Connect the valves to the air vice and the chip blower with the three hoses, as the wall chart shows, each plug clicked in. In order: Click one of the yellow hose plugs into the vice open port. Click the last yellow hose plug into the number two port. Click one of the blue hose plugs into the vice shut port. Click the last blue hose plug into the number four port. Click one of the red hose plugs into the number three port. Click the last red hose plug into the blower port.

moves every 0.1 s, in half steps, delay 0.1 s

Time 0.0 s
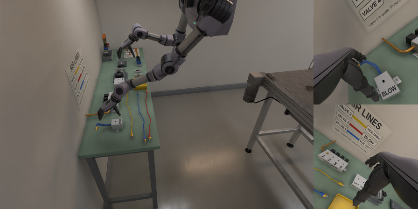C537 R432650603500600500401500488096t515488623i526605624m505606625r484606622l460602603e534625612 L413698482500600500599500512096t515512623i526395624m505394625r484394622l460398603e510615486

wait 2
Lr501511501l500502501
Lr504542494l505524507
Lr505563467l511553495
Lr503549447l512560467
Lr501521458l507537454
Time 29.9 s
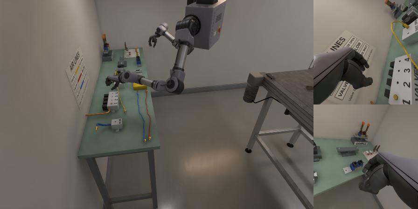C537 R478671716484598489428496569030t515524624i522569625m505569625r489540566l473538559e561659658 L406682540443582500564544438030t515475625i522431625m505430625r489460566l473462559e518650487

B495506563
B495507569
B494508573
B494508577
B494508580
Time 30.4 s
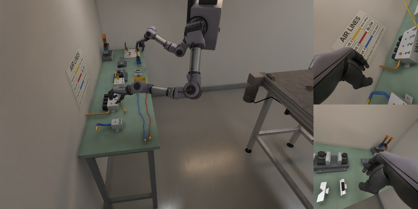C537 R448671684487598485413496549030t515524624i522569625m505569625r489540566l473538559e544659649 L422682496445582486578544455030t515475625i522431625m505430625r489460566l473462559e542650472

B494508582
B494509583
B493509585
B493508584
B493508586
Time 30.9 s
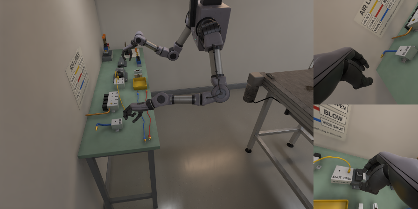C537 R424671635492598482402496521030t515524624i522569625m505569625r489540566l473538559e526659631 L456682448452582470588544481030t515475625i522431625m505430625r489460566l473462559e577650462

B494508584
L498500500 B494509581
B494508577
B495508574
B495507569
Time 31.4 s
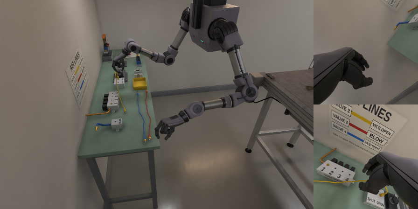C537 R416671588497598481400496494030t515524624i522569625m505569625r489540566l473538559e515659609 L497682416461582459589544505030t515475625i522431625m505430625r489460566l473462559e614650463

B495506563
B495506558
B496505552
B497505544
B498504536
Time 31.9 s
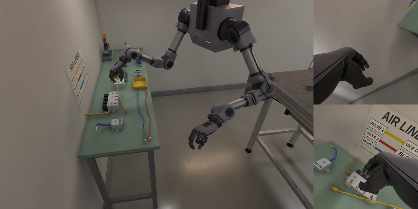C537 R420671545502598481405496470030t515524624i522569625m505569625r489540566l473538559e511659590 L540682398473582450586544527030t515475625i522431625m505430625r489460566l473462559e640650471

B498503528
B499502521
B499501512
hold
hold
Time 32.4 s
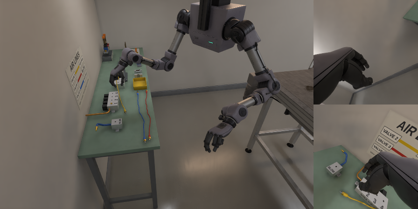C537 R423671532504598481408496462030t515524624i522569625m505569625r489540566l473538559e510659583 L555682394477582448583544533030t515475625i522431625m505430625r489460566l473462559e650650476

hold
hold
hold
R499514496
R497532494
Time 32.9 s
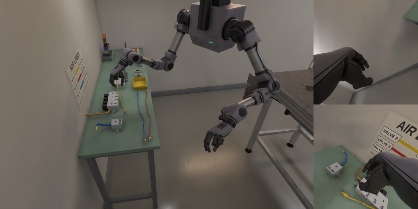C537 R423671532504598481407496462030t515524624i522569625m505569625r489540566l473538559e510659583 L555682395477582448583544533030t515475625i522431625m505430625r489460566l473462559e650650476

R493556491
R488576488500498502500
R486592488499498506500
R489598494
R500602500499500504500
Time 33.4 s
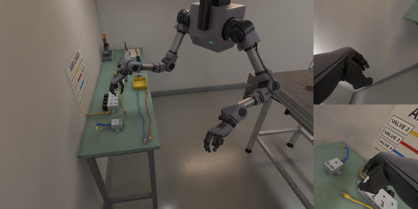C537 R421690529502598481408494461030t515524624i522569625m505569625r489540566l473538559e513661583 L555682395477582448583544533030t515475625i522431625m505430625r489460566l473462559e650650476

R512598502
R525594502500500500500
R531586504502502498500
R525560502500502498500
R518538501500500498500
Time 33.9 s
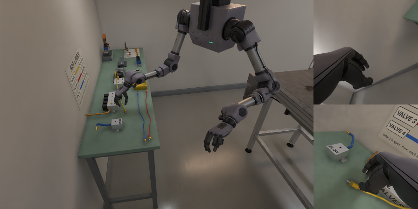C537 R425714530502598481408495462030t515524624i522569625m505569625r489540566l473538559e518663585 L555682395477582448583544534030t515475625i522431625m505430625r489460566l473462559e650650476

R508518501
R504506499
hold
R500500500
R500502500500502500500
R500510498
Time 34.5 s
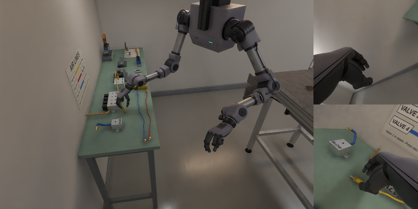C537 R427717530503598481408495462030t515524624i522569625m505569625r489540566l473538559e520664585 L555682395477582448583544533030t515475625i522431625m505430625r489460566l473462559e650650476

R503522495500504500500
R503532493500506500500
R503536493
R499528496500502500500
R500518500
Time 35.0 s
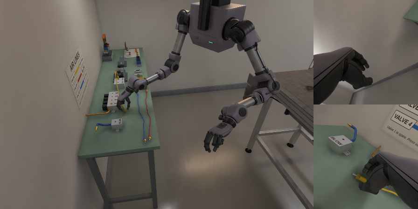C537 R428723529503598481406495465030t515524624i522569625m505569625r489540566l473538559e520664583 L555682395477582448583544533030t515475625i522431625m505430625r489460566l473462559e650650476

R500508500
hold
Rt499501500
hold
Ri500498500m500499500
Rt500504500i500495500m500495500
Ri499495500
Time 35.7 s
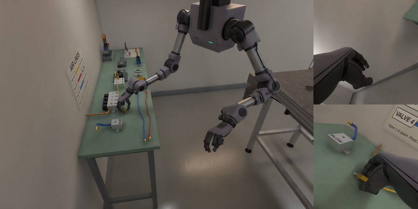C537 R427725528503598481406496465030t515523624i522569625m505569625r489540566l473538559e520663583 L555682395477582448583544533030t515475625i522431625m505430625r489460566l473462559e650650476

Ri499495500m500495500
Rt500505500i499494500m500495500
Ri499494500m500495500
Rt500506500i499494500m500495500
Rt500507500i499494500m500495500
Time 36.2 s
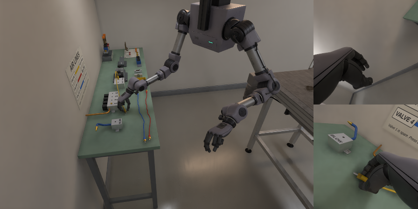C537 R427725528503598481406496465020t515525625i521559626m505560625r489540566l473538559e520663583 L555682395477582448583544533030t515475625i522431625m505430625r489460566l473462559e650650476

Rt500508499i499494499m500495500
Rt500509499i499494499m500495500
Rt500506499i500497500m500495500
R502508502t500504499i500499499m500500499
Rt501512497i500495498m500497498r500500499l500500499
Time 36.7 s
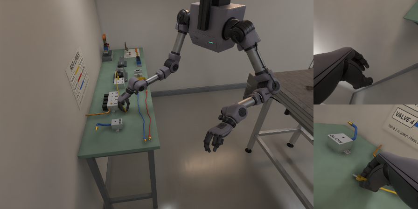C537 R427725528502598481406495465010t515528625i521554626m505554625r489540566l473538559e520663583 L554682395477582448583544533030t515475625i522431625m505430625r489460566l473462559e650650476

Rt501520494i499492496m500494497r500500497l500500497
R502502502t502524492i499488496m500491496
R502492502i499488495r500500497l500500498
R502478502m500490495r500500497l500500498
R500460500500500502500t502516495i499490496m500493496r500500497l500500498
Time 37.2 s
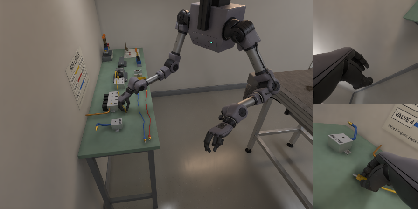C537 R428724529502598481406496465008t515531624i521554626m505555625r489540563l473538556e520664583 L555682395477582448583544533030t515475625i522431625m505430625r489460566l473462559e650650476

R500452500499498508500r500500497l500500498
R504452501500494514500r500501497l500501498
R508458503501490522500m500493497r500501497l500501498
R507462503500488530500
R507468505503486534500t502517495r500501498l500501498
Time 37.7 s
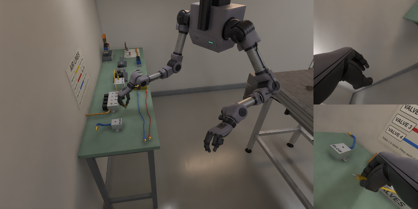C537 R428713529493598481409486462008t515531624i521554626m505555625r488541558l473538553e525665585 L555682395477582448583544533030t515475625i522431625m505430625r489460566l473462559e650650476

R509470509503486534500m500492496
R507470509505486536500t502516495r500501499
R508470511507488535500t502518494i499489495r500502499l500501499
R506472513509488535500t502520493i499488495m500491495
R505474518511488535500t502518494i499489495m500492496
